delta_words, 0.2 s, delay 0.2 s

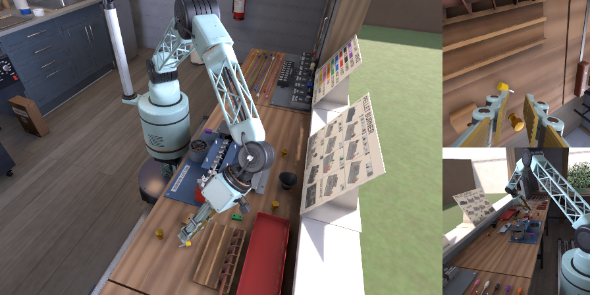R -77 754 436, -56 80 -22, -50 -54 -67, 27. Base. Camera 823, 2 66 75, 100 -3 0

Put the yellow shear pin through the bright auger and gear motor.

R right 3 down 2 away 1 tipaway 19 ccw 26 tipleft 21 B500500500
